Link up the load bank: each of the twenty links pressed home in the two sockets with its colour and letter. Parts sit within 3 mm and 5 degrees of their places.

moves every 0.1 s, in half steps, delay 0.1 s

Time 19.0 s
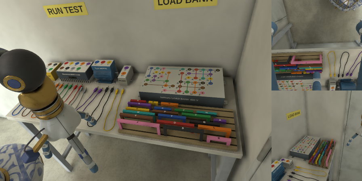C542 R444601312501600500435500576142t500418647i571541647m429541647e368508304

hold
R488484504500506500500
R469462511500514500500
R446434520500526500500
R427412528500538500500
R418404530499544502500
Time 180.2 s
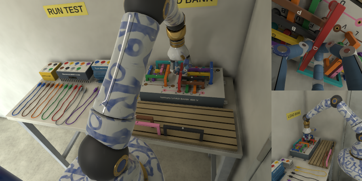C542 R531635420508600503406506533004t500485645i507506642m498506645e500533352

R500510500
R500510500
R500512500
R500514500
R500516500
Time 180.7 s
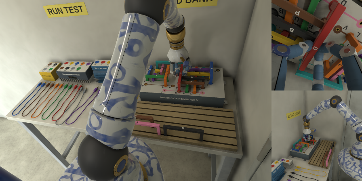C542 R531638420508600503406506533004t500485645i507506642m498506644e500534353

R500518500
R500520500499500501500
R501522499
R500522500
R500526500
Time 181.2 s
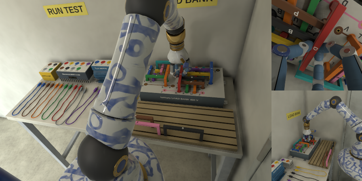C542 R531639420508600503406507533004t500485645i507506642m498506644e500535354

R501502501500500500500
hold
hold
hold
hold
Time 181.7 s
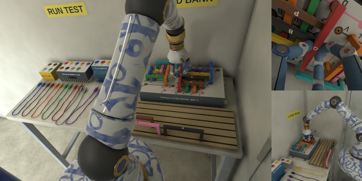C542 R531639420508600503406507533004t500485645i507506642m498506644e500534353

hold
R500500500499500501500t500532477i468480468m533477461
Rt500515492i485490489m517488487
R500500500t500499500i500500501m501500500
Rt500499500m499500500
R500500500t500499500i501501500m499501500
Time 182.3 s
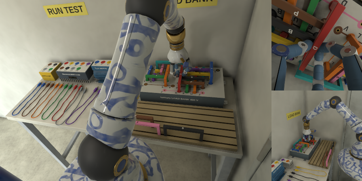C542 R530639420508600502406506533009t500482646i508507644m496507646e500535353

Rt500500499i501501499m499501499
R500494500t500497499i504502499m497502499
R499486499t500495500i506502501m490503500
R493476493500506500500t500494501i507502503m488503501
R482472484500514500500t500500502i505501504m491500502
R462474467500532500500t500502500i501500501m500497500
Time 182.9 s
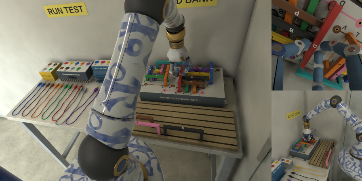C542 R530635419508600502407506536023t500476646i515509645m486510646e498531351

R442480448500550503500t500512495i487492493m515490492
R427488434500560503500t500503500i500500501m499500500
R419494425497562503500t500507497i492495496m507496496
R413498422497562503500t500497503i507504504m491505504
R412502421497562503500t500497502
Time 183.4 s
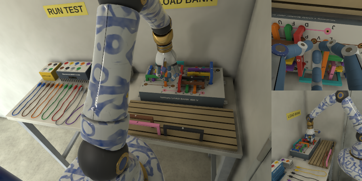C542 R512632404507600499434505575009t500485644i510506644m491505643e485519341

R410506419497562503500
R410508419497562503500
R415510421498564504500
R420512427498564504500
R431512436497562503500
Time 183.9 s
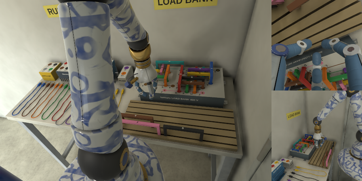C542 R489633383503600497485504599021t500481647i516509647m484509646e473511329

R440512446497558503500
R457514461500548503500
R476516476500534503500
R488510490499520501500
hold
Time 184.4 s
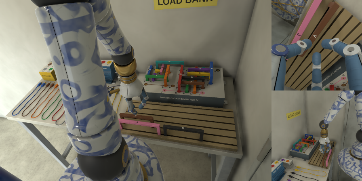C542 R477637373500600496528504596022t500481647i516509647m484509646e469510325

hold
hold
R500522500501498501500
R501542499
R501544499
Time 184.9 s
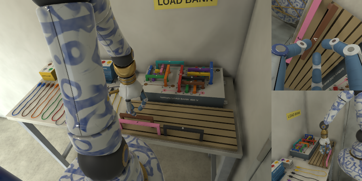C542 R477640372499600496529504596022t500481647i516509647m484509646e470511329

R500530500t500503500i497498500m502499500
R500516503t500506500i496497500m504498500
R501508504i495497500
R501504504t500500499i500500499m504497500
Rt500499499m504497500
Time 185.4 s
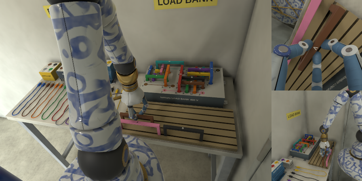C542 R477646373499600496529504596016t500484648i513509647m487509647e471513334

Rm504497500
Rm505496500
Rm505496500
Ri501500501m506496499
Rm503497498
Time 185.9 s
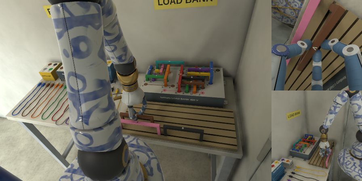C542 R477646373499600496529504596015t500481647i514509646m491506648e471513334

Rt500517492i482489489m520487485
R500494500t500532480i465480470m535478465
R500486500t500539469i460477456m540474449
R501476501i466478463m537474453
R503468503t500537471i466478461m538475451
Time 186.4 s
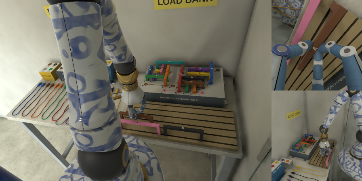C542 R477644373499600496529504596004t500485645i506506642m497505645e471512332

R506458513
R516454526t500536472m537474452
R534456555
R551462580503500500500
R561470596
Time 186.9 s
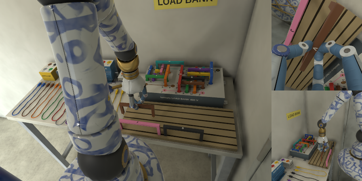C542 R482633382499600496529504596004t500485645i507505642m498506644e472512330

R567474607504500499500
R567480609
R564484606503498497500
R558490593
R547496576504500499500
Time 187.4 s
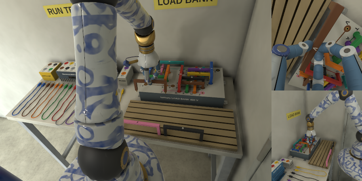C542 R500628409500600498528502596004t500485645i507505642m498506644e479521347

R533504554
R521510532504500499500
R508508515
hold
R500498500501500499500
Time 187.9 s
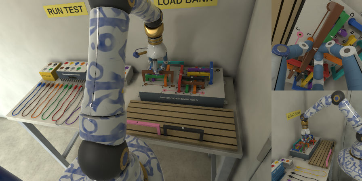C542 R506629419500600500528500596004t500485645i507505642m498506644e482526352

hold
hold
R499500499
R499502499499504499500
R500506500493512495500
R500510500490514495500
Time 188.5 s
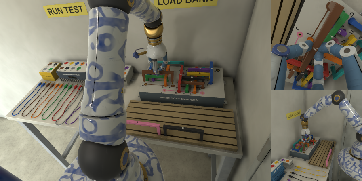C542 R506629419502600499530500595004t500485645i507505642m498506644e481526353

R500510500492508497500
R500508500
R500506500
R500508500
R500510500m536473452
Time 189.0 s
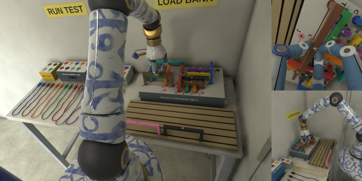C542 R506632419503600494535504594004t500485645i507505642m498506644e481529356

R500510500
R500512500
R500516500
R500516500
R500518500
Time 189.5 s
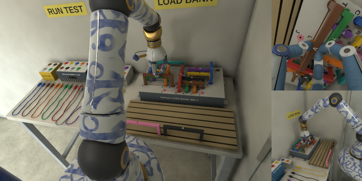C542 R506634419504600494535504594004t500485645i507505642m498506644e481529357

R500520500
R500520500
R500522500
R500526500i465479462m536475453
R501500501
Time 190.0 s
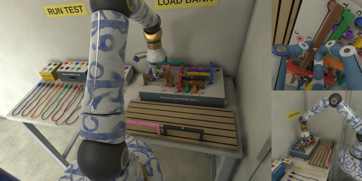C542 R506635419504600495535504594004t500485645i507505642m498506644e481530357

R500500500
hold
hold
hold
hold
R500500500t500522487i477486482m524483478
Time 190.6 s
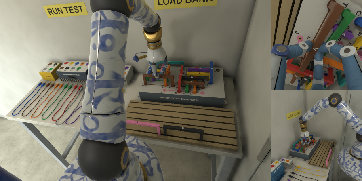C542 R506635419503600494535504594004t500485645i507505642m498506644e481530357

Rt500502499i497498499m503498499
R500498500t500499500i501500500m499500500
Rt500499500i501500500
Rt500499499i501500499m499500499
Rt500499499i501501499m499501499
R500494497t500498499i502501499m498501499
R500486497i501501500
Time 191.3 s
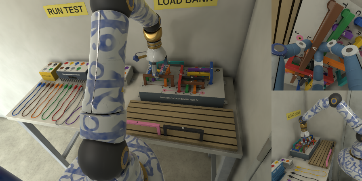C542 R506635419503600494535504594011t500480645i510507642m495508645e481529357

R500472494t500499500m498500500
R502462487t500499502i506502504m489501502
R509458459501500501500t500501502
R516460429501498501500t500498501i506502503m492501502
R523468401503496500500t500503499i497498499m502497499
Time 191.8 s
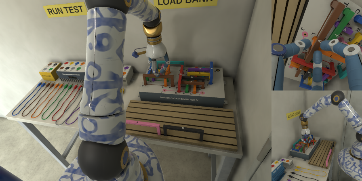C542 R507626413503600495535503594021t500479647i516509646m486509646e480522347

R527480384t500502500i500500501m499500501
R529490374501498501500
R530498373501496501500i502501501m497502501
R530506373501496501500
R529512374
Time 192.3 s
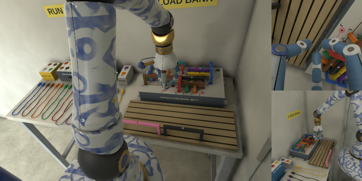C542 R514623382502600499532500595021t500481647i516509647m484509647e478511325

R528522377501498501500
R527532384501496501500
R520544406501496501500
R514550436
R509546465
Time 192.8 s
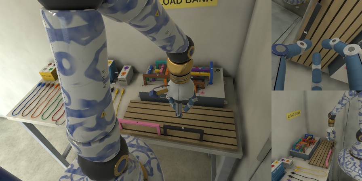C542 R520631353501600501529498596022t500481647i516509646m483509647e479509315

R505536487
R503520497
R500506500
hold
hold
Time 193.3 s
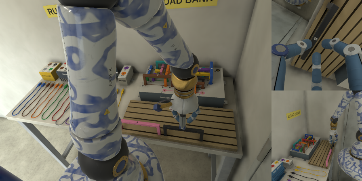C542 R521637350501600501529499596022t500481647i516509646m483509647e481510318

R500520503500498500500
R500540503
R500542503
R500530500501500501500t500503500i498499500m503498500
R500516500t500505500i496498500m505497500
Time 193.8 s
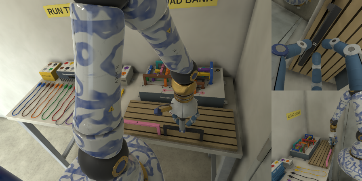C542 R521644350501600500528499596022t500481647i516509646m483509647e487512324

R500510500t500505500
Rt500499500i496497500m500500499
R500502500i496497499m499500499
Ri495496499
hold
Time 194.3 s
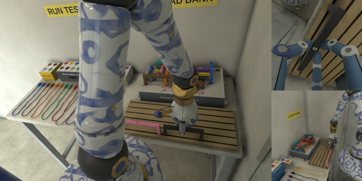C542 R521646350501600501529499596017t500482647i512508647m486509646e488513325

Ri496497500
Rt500509496i491494495m509494496
Rt500525486i474484478m527484480
R500498500t500537474i462477458m539477461
R500492500t500539470i464475456m535478461
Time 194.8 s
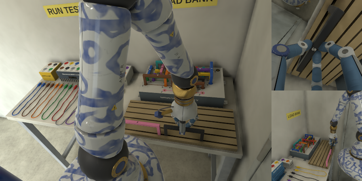C542 R521646350501600501529499596006t500484646i505506644m493506643e488513325

R500484500i466475458m533478464
R501476501
R501468501t500537471m532477464
R503452506
R509438516i467475459m534478461
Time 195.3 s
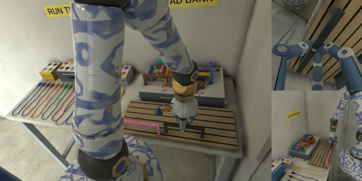C542 R521640351501600501528499596004t500485645i504506643m494505642e483510320

R525428548501500499500
R540428580503500497500
R550434603
R557444616504500499500i467474460
R559456622
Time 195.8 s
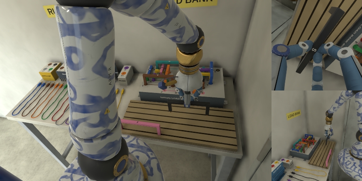C542 R531622369502600502528497596004t500485645i504505643m494505642e483511323

R562462625504500499500
R561470626506498497500
R562476627507498499500t500537472i465477457
R563486629507500499500
R566496629506500497500
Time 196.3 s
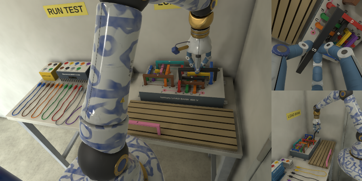C542 R547613402502600506528494596004t500485645i504506643m494505642e496525344

R565510628507500496500
R562528622509500498500
R549554596
R534572567506500497500
R520564536
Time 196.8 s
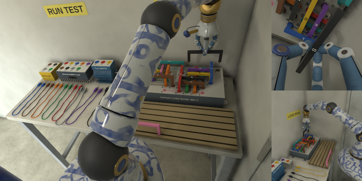C542 R562621432503600509527491596004t500485645i504506643m494505642e510554363

R509546516
R504526504
hold
hold
hold
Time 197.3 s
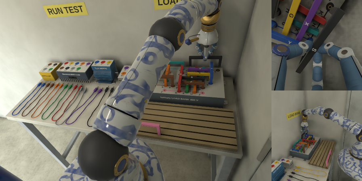C542 R563629435505599510527489596004t500485645i504506643m494505642e511558364

R500502500
R499506499500500503500
R499508496497498506500
R499508496497498506500
R499510499
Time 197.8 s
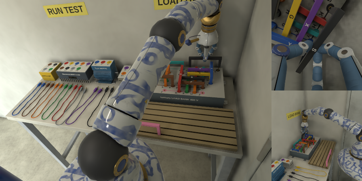C542 R563630435502600509526490596004t500485645i504506643m494505642e512561365

R500508500
R500508500
R501508501
R501510501
R501512504503500500500
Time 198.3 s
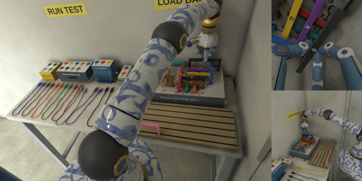C542 R563632435501600509526491596004t500485645i504506643m494505642e512562365

R504512507507500499500
R504510510510500496500m534478462
R504512513512500495500
R502512511510500496500
R502514509i465475456m534477461
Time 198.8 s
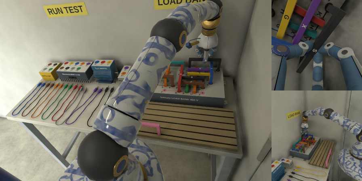C542 R563633437504599516526484595004t500486644i504507644m494507643e511558364

R501518504503500500500t500535474
R501522504t500534475m534476460
R501526504
R501530504
R500532503
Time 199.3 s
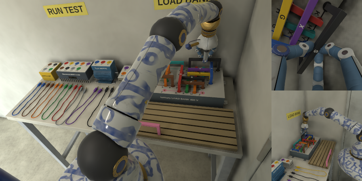C542 R564635437504598517526482595005t500487644i504508644m494508643e512558364

R501502501500500500500t500534475
Ri465474456
hold
hold
R501504504
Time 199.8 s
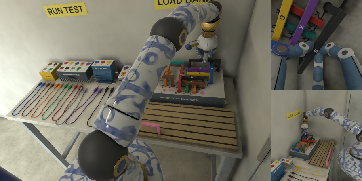C542 R563635437504599517526483595005t500486644i504507644m494508643e512558364

hold
Rt500530479i468477464m531478468
Rt500514493i484488488m515489489
R500500503503500500500t500499500i499500500m501500500
Rt500499500i501500500m499500500
R501502501t500499499i501500499m499500499
Rt500499499i501500499m499500499
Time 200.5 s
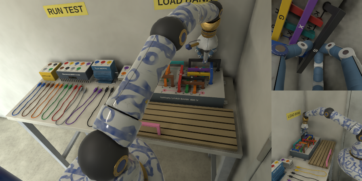C542 R564635437504598518526482595010t500483644i506509645m492509644e512558363

R501500501t500498499i502501499m498501499
R500494500t500498500
R499488499
R495478494
R485466487t500496503i509500503m493500504
R463464469497500500500t500499503
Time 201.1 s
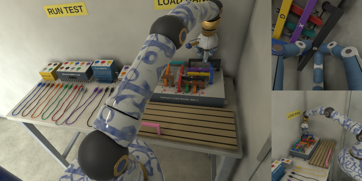C542 R563632437504598518526482595014t500481644i508510644m490510643e510553362

R439470445494500500500t500501502i507500502
R417482427494500500500t500502499i499498498m502498499
R403492415493500501500t500501500i501500500m499500500
R397500407
R395504409491500502500
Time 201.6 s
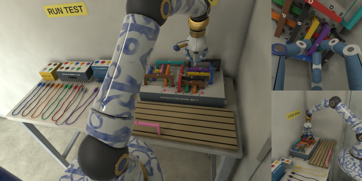C542 R544626419504599515526485595020t500480646i515509646m485509646e495528349

R395506409491502502500
R395510409491502502500
R397512407
R397514410494500503500
R397516410491500502500
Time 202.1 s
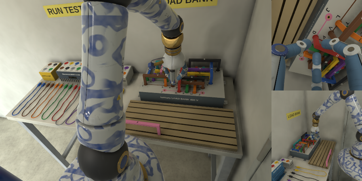C542 R516628395503599511528489595022t500480647i516509647m484510646e480514332

R398518412491502502500
R398518412493502501500
R399520413493500501500
R410520425491500502500
R424520437491502502500
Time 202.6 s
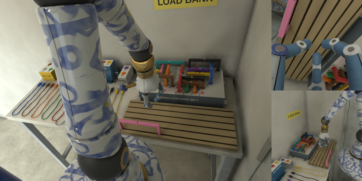C542 R489633372503600506528494596022t500480647i516509647m484510646e470508318

R445518455
R466516472496500501500
R484512488497500503500
hold
R500500500
